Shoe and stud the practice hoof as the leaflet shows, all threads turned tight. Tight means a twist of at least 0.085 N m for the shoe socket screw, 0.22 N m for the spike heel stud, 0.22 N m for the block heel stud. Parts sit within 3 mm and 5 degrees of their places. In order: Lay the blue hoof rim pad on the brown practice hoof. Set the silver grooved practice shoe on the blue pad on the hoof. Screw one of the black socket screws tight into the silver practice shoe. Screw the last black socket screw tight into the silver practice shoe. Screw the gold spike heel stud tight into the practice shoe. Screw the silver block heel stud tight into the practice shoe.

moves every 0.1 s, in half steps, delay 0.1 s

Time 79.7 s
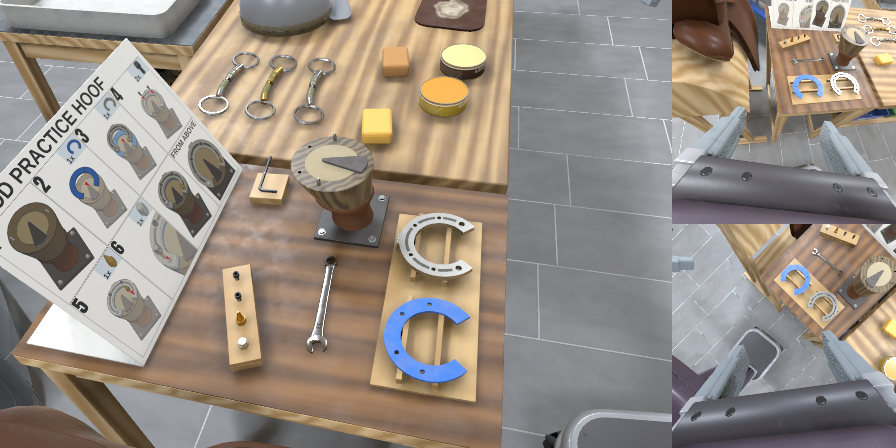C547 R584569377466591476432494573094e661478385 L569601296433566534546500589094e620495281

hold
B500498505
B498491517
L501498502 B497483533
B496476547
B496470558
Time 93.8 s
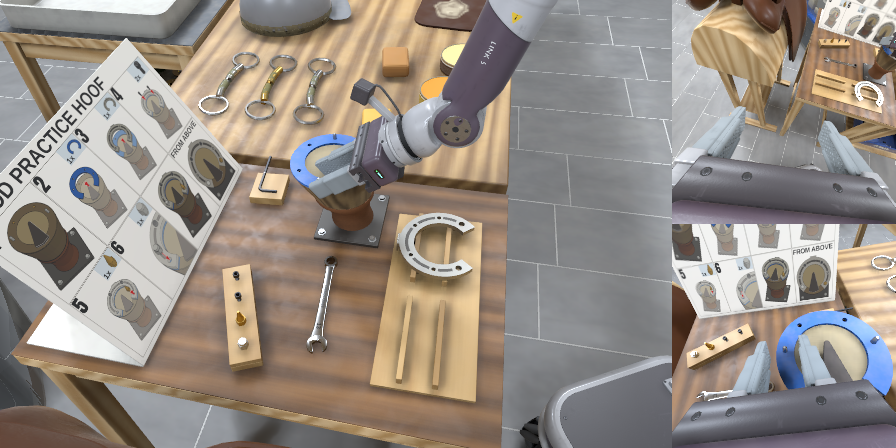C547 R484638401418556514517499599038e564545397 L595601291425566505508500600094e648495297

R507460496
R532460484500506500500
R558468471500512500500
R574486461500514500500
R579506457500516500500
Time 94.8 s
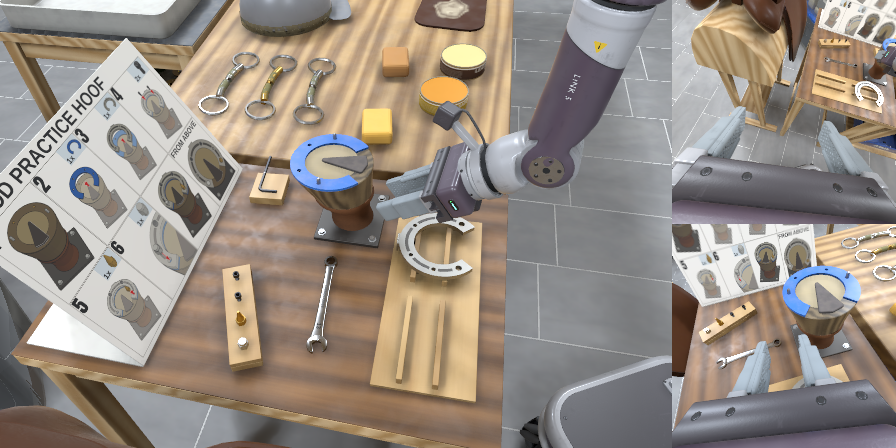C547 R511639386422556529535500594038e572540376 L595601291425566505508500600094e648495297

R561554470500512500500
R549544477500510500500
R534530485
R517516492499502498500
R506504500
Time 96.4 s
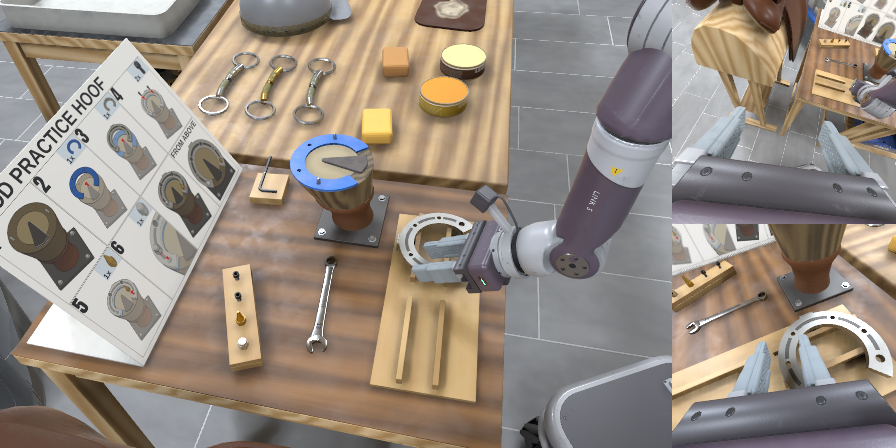C547 R523664380426557537545500589038e577563365 L595601291425566506508500600094e648495297

hold
hold
R502498501500500500462
hold
hold
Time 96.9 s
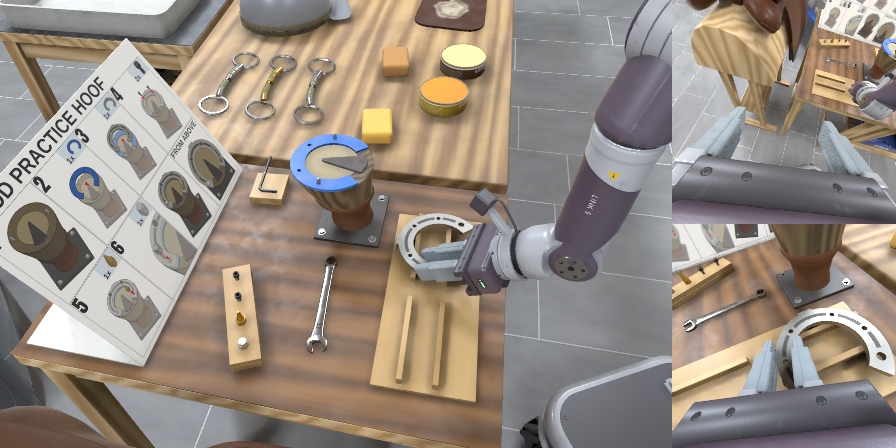C547 R523665380426557537545500589023e577565365 L595601291425566506508500600094e648495297

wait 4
R499498502
hold
hold
hold
R499476502
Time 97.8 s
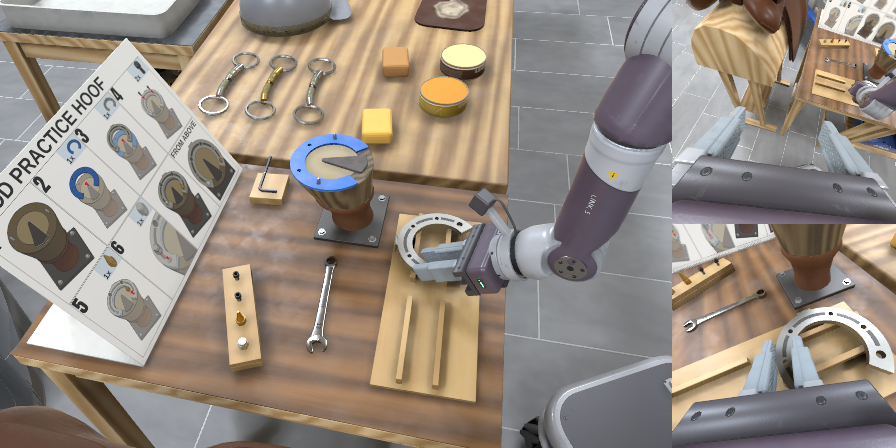C547 R523665380426557537545501589023e577565365 L595601291425566506508500600094e648495297

R497450503
R490426507
R482410511
R475404515
R470406518502502501500
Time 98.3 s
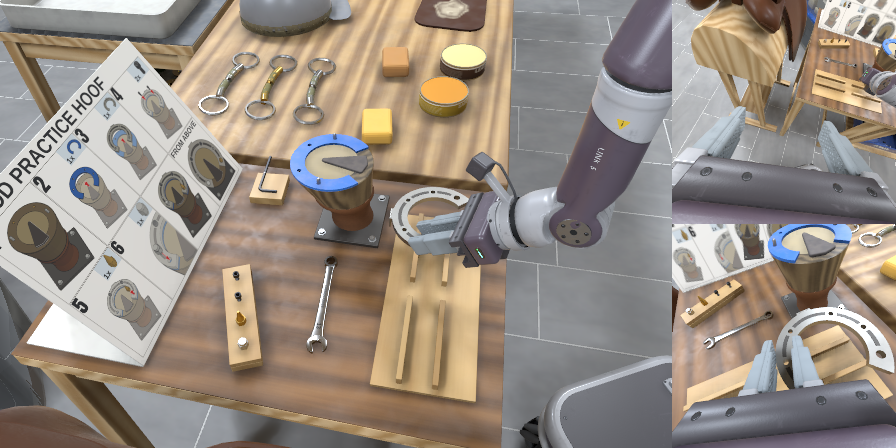C547 R520648381426557536544501590023e576550367 L595601291425566506508500600094e648495297

R465408521
R458414523
R443432531502502501500
R430452540
R422474544
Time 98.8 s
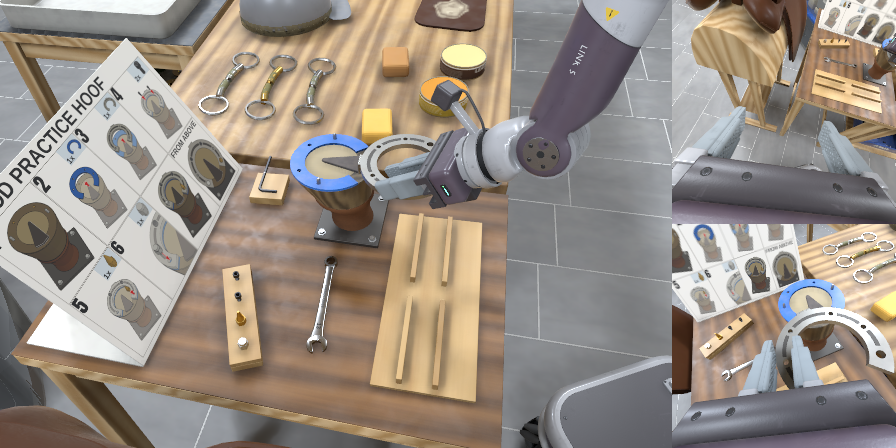C547 R507627388427557537546500589023e575531376 L595601291425566506508500600094e648495297

R419490547
R417496547500502500500
R422498544
R438498534
R457496525
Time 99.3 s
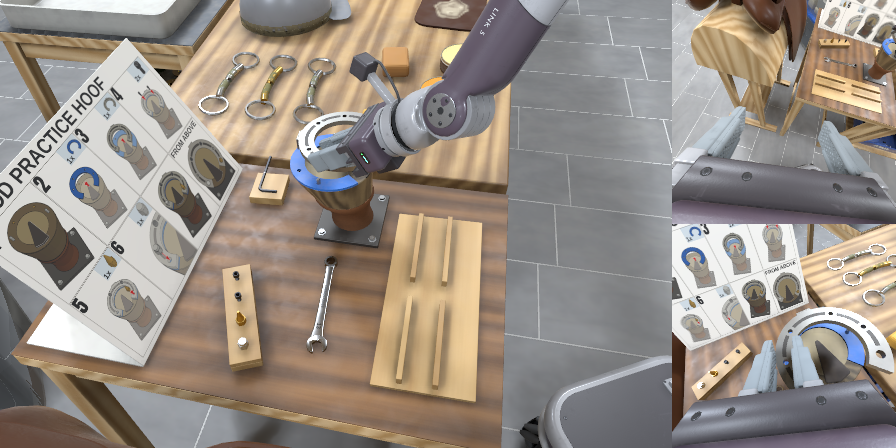C547 R484626401428558538547500588023e567536388 L595601291425566506508500600094e649495297

R480494513
hold
hold
hold
R502498499502500501500
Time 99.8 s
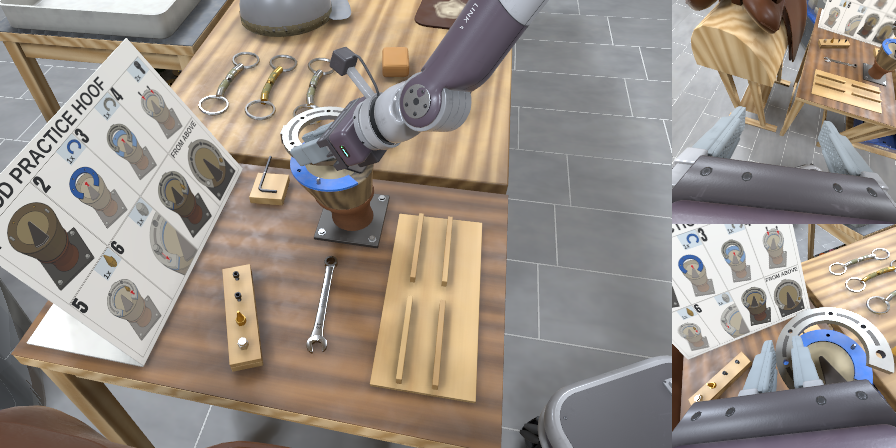C547 R480625403427558538547500588023e565539390 L595601291425566505508500600094e649495297

hold
R504498501
R506502502502502501500
R506506502
R504508501502502501500
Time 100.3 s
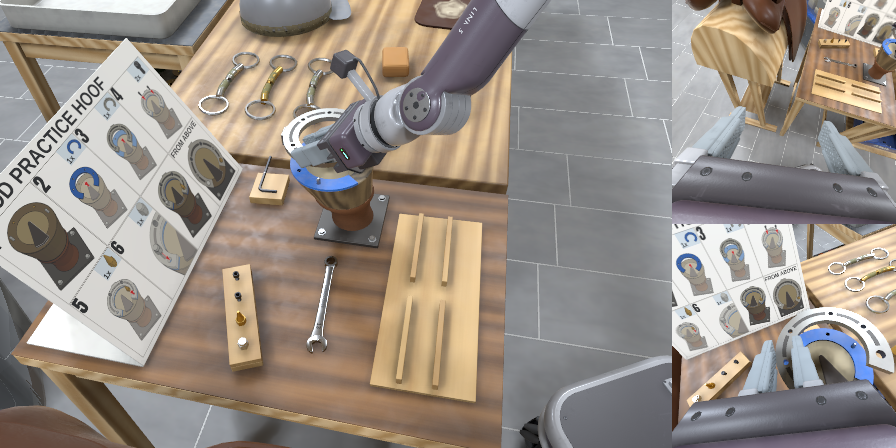C547 R480627403428557539547500588023e565540390 L595601291425566505508500600094e649495297

R504508501
R502506499502502501500
R504506499
R504506501502502501500
R504506501
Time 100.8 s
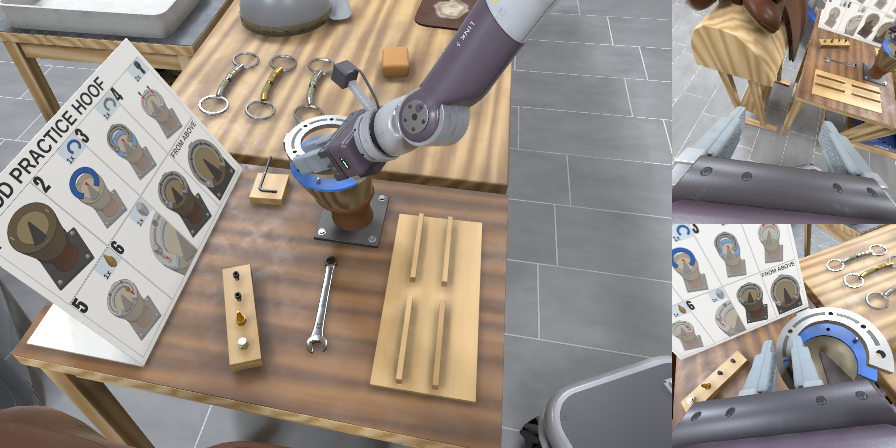C547 R480630403428557540549500587023e565543389 L595601291425566505508500600094e649495297

R504506501
R504508501
R504508501
R504508499
R504506499
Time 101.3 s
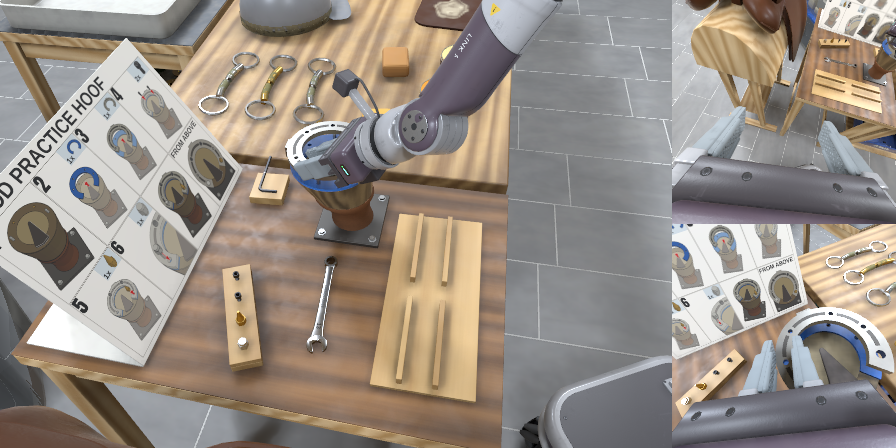C547 R480633403429557541549500587023e564546389 L595601291425566505508500600094e649495297

R504506499
R502506501
R502508501
R504508501
R504512499502500501500
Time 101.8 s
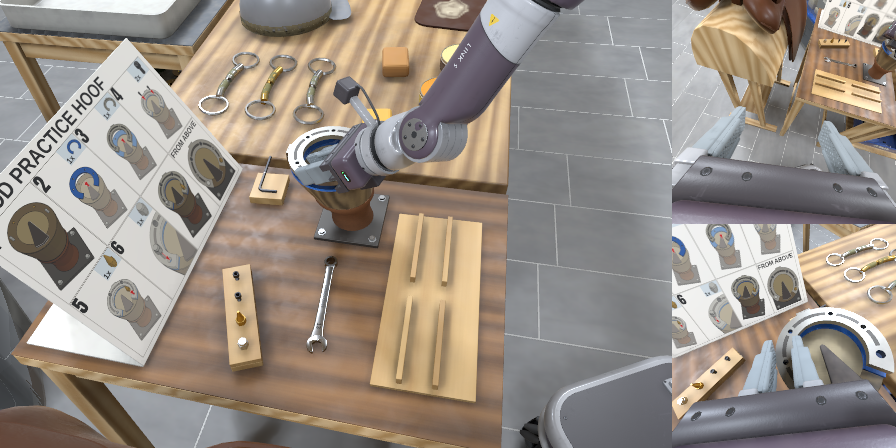C547 R481635403429557541549500587023e564548389 L595601291425566505508500600094e649495297

R500510500
hold
hold
R502496501
hold
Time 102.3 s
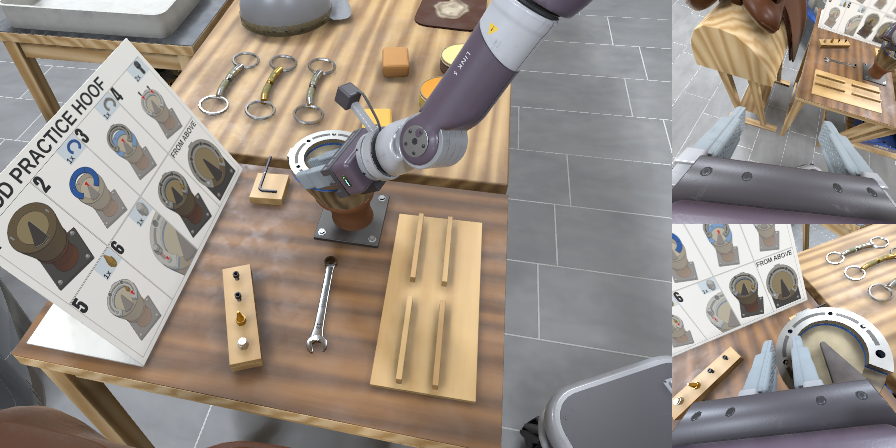C547 R481637403428557541550500587023e564550389 L595601291425566505508500600094e648495297

hold
hold
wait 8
R502498501500500500515
hold
hold
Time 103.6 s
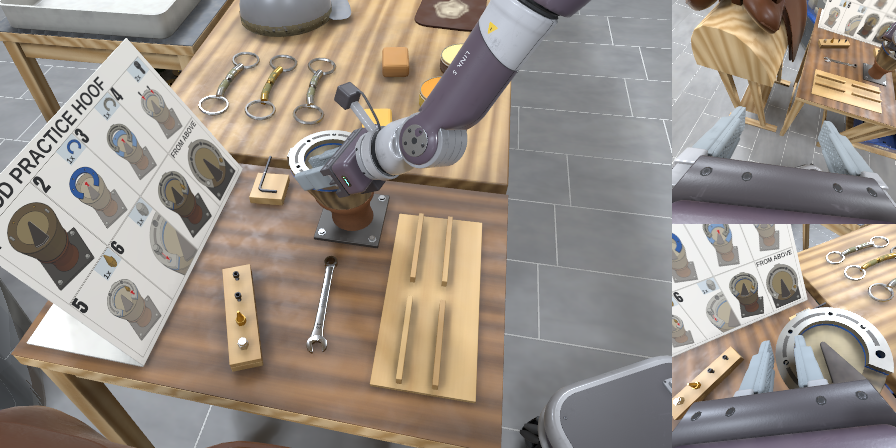C547 R481637403429557541550500587038e564550389 L595601291425566505508500600094e649495297

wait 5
R504498501
hold
hold
R505476504
R509454511500502500500
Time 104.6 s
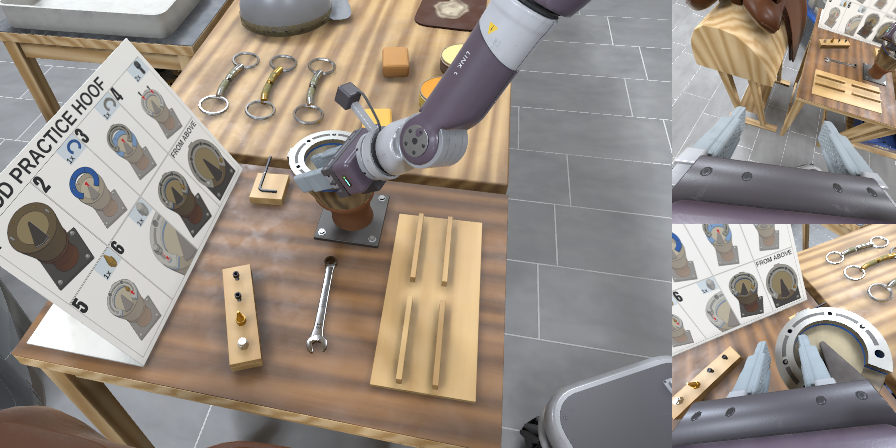C547 R481637403429557541549499587038e564550389 L595601291425566506508500600094e649495297

R530454538498508499500
R551466569497516497500
R562476587497518497500
R565486592499520498500
R565490592499520498500
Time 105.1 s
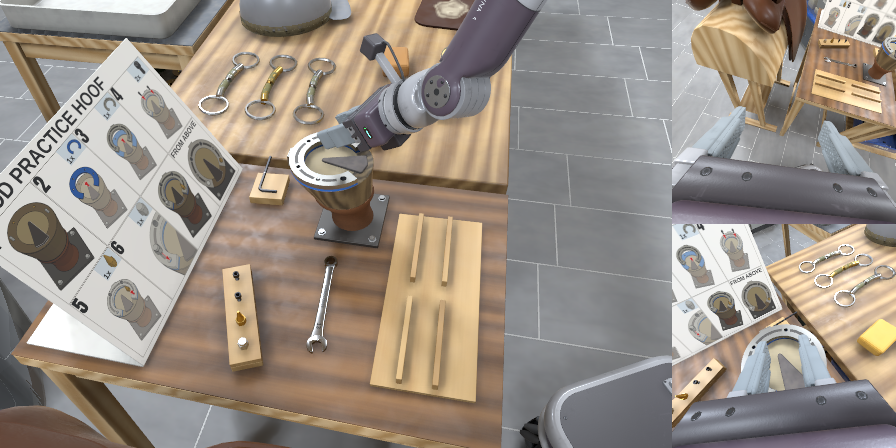C547 R492627419434559547558501581038e566536395 L595601291425566506508500600094e649495297

R564490588499520496500
R554492572499516496500
R539494551499512498500
R521496527
R507496510
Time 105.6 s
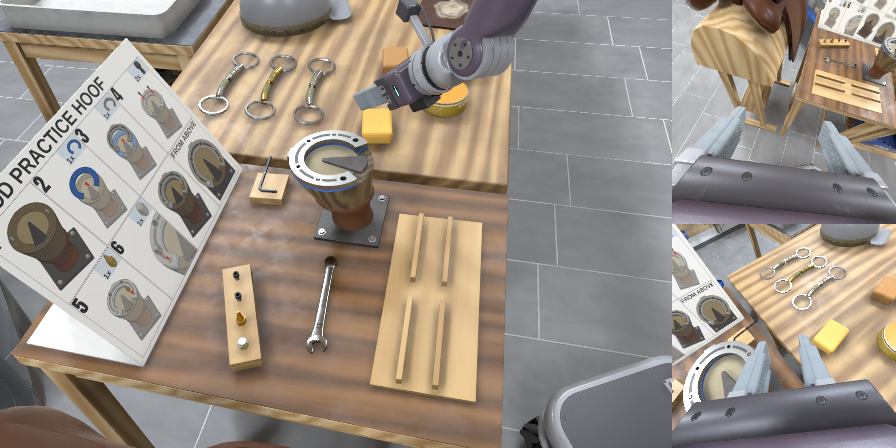C547 R505626437442561555569500573038e569529405 L595601291425566506508500600094e648495297

hold
hold
hold
B506499504
B518498511
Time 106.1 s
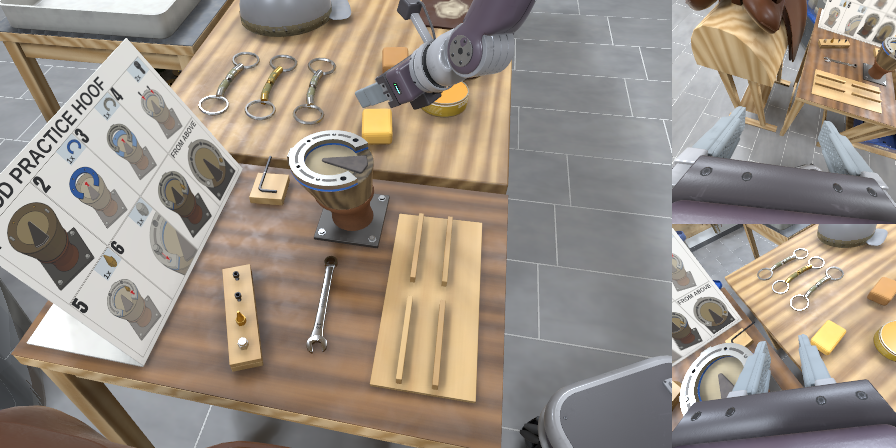C547 R505626438443561555569500572038e569529406 L595601291425566505508500600094e648495297

B530497518
B540497524
R491506495 B548496529
B554495533
B557495535
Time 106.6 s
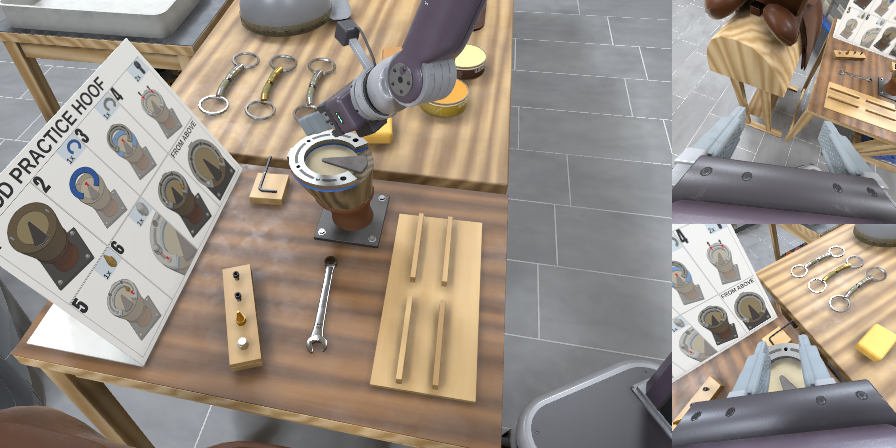C547 R480626419438561550562500578038e549529395 L582601280425566499499500600094e636495291

B557496535
B554496534
B549496530
B542496525
B531497519
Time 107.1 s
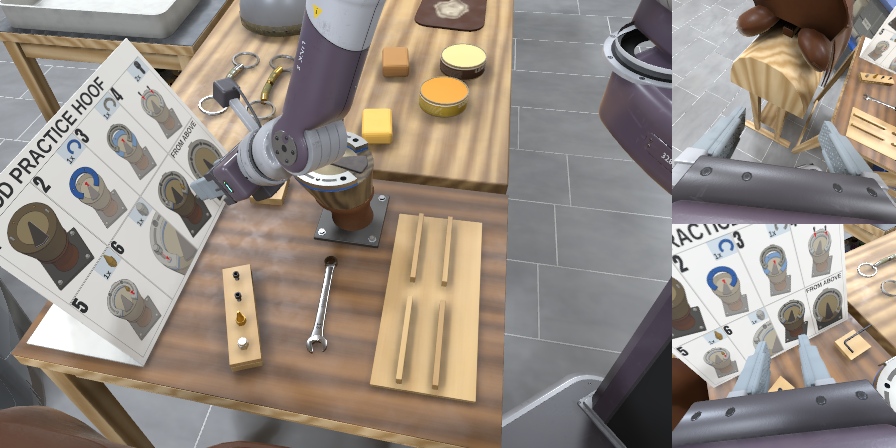C547 R446626387433561542552500585038e517529371 L564601262426566490486500599094e617495280

B519498513
hold
hold
hold
hold
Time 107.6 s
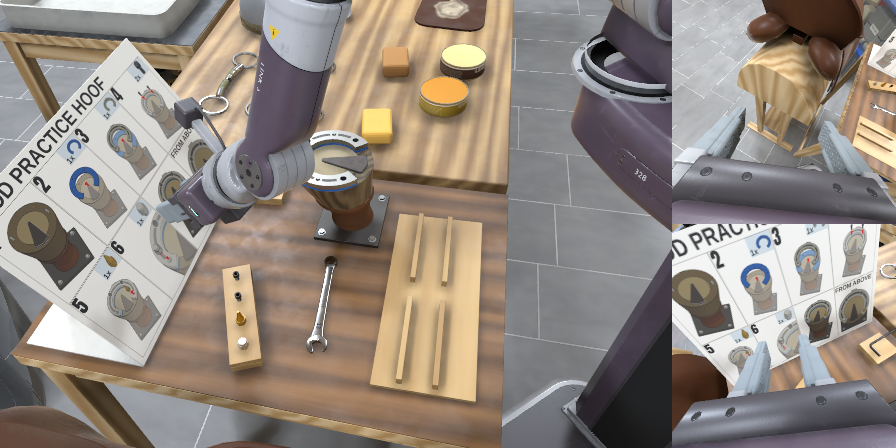C547 R439625379431561539550500587038e508528364 L561601258426566487483500599094e612495277

hold
hold
hold
hold
hold
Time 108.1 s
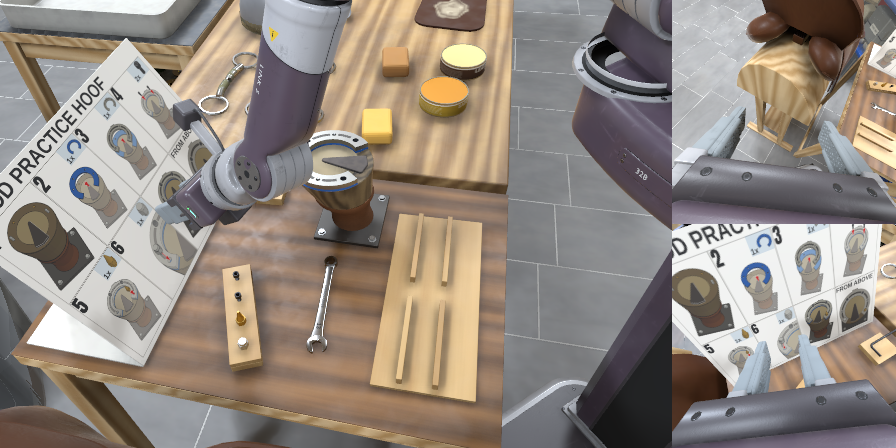C547 R438626379431561540550500587038e508529363 L561601258426566487483500599094e611495276

hold
R504502501496512501490
R508508502491526503500
R511514505486540506500
R516518509479554506500
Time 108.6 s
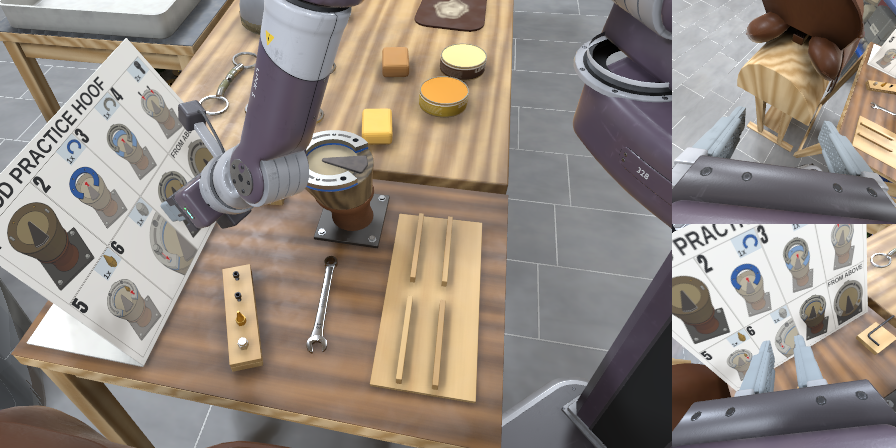C547 R440627379436562545561505579028e508530362 L561601258426566487483500599094e611495276

R521524508472570509500
R523530507466580509500
R526536505464584510500
R524538503461584511500
R525540499459584511500
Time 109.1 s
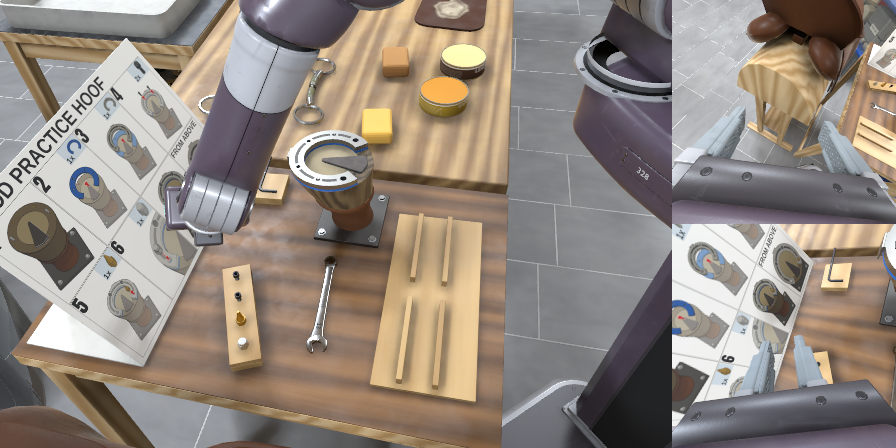C547 R445636381468574559595527516028e504538359 L561601258426566487483500599094e612495276

R524540497459584511500
R522540496457582512500
R519542493455580512500
R517542491453580511500
R515542490453578511500
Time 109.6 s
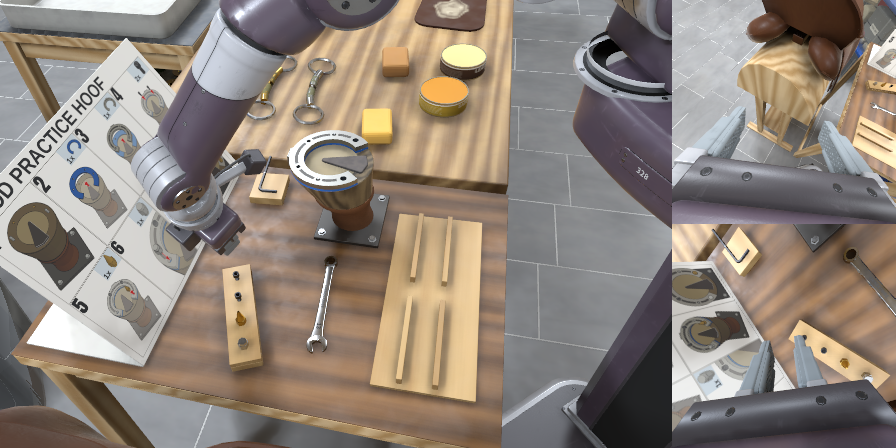C547 R450648379499593536571526434028e500545366 L561601258426566487483500599094e612495276

R511536491459566511500
R510530493464556510500
R508522494473542507500
R505514497482526505500
R504506499489514503500
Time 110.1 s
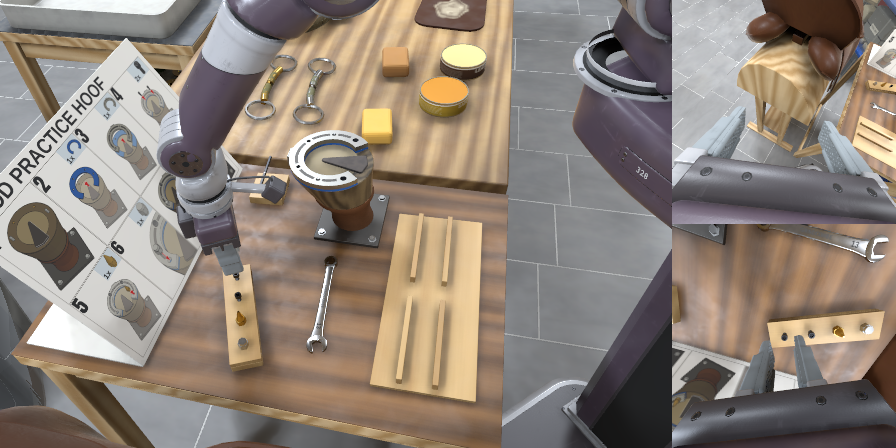C547 R452657377501600503525503403028e498548377 L561601258426566487483500599094e612495276

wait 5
R502498499
hold
hold
hold
R502514501
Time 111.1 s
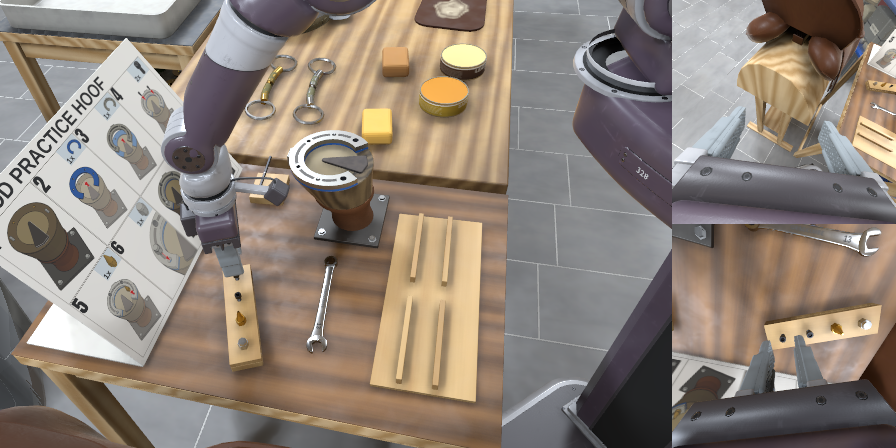C547 R452657377500600500521500402028e498548379 L561601258426566487483500599094e612495276

R499530502
R499534502
R500530500
R502516501501500502500
hold
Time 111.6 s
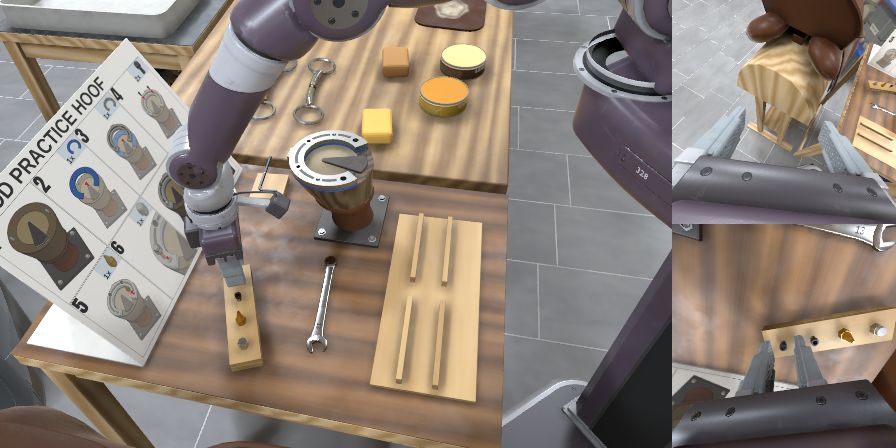C547 R452665377500600500521500402028e498556379 L561601258426566487483500599094e612495276

hold
hold
R502498501500500500472
hold
hold
